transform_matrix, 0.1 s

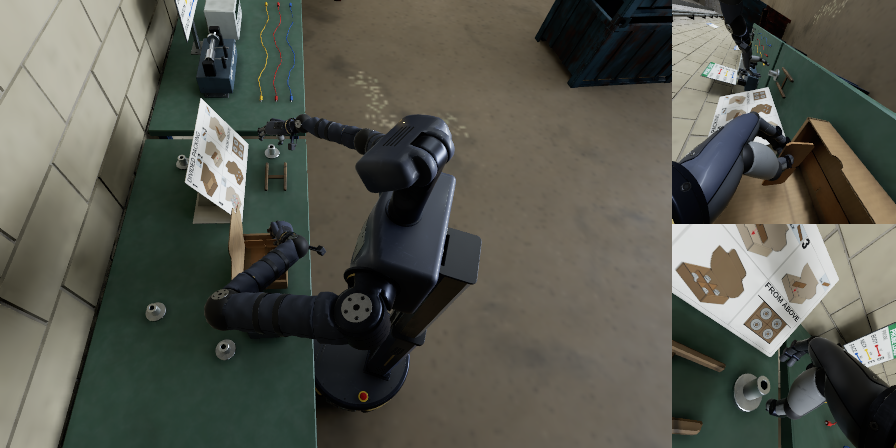R 643 -557 86, 30 -20 -93, 95 17 27, 62, tips 15 8 125, 24 85 126, 6 85 126, -10 41 66, -21 39 59. L 419 -85 124, 46 11 -88, -33 94 -6, 0, tips 15 -40 124, 23 -53 125, 7 -53 125, -10 -43 56, -22 -42 51. Base. Camera 98 477 1284, 10 -51 -85, -95 -30 7
right matrix: -0.103 0.948 0.301 0.643 0.966 0.168 -0.198 -0.557 -0.238 0.271 -0.933 0.086; gripper: 0.062; thumb: 0.015 0.008 0.125; index: 0.024 0.085 0.126; middle: 0.006 0.085 0.126; ring: -0.010 0.041 0.066; little: -0.021 0.039 0.059
left matrix: -0.823 -0.331 0.462 0.419 -0.318 0.942 0.107 -0.085 -0.471 -0.059 -0.880 0.124; gripper: 0.000; thumb: 0.015 -0.040 0.124; index: 0.023 -0.053 0.125; middle: 0.007 -0.053 0.125; ring: -0.010 -0.043 0.056; little: -0.022 -0.042 0.051
base: 0.000 0.000 0.000

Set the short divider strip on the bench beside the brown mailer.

right matrix: -0.103 0.948 0.301 0.643 0.966 0.168 -0.197 -0.558 -0.237 0.270 -0.933 0.085; index: 0.024 0.085 0.125; middle: 0.006 0.086 0.126
left matrix: -0.818 -0.331 0.471 0.430 -0.316 0.942 0.112 -0.134 -0.481 -0.057 -0.875 0.127; thumb: 0.015 -0.050 0.120; index: 0.022 -0.048 0.123; middle: 0.006 -0.048 0.123; ring: -0.011 -0.043 0.056; little: -0.021 -0.042 0.051
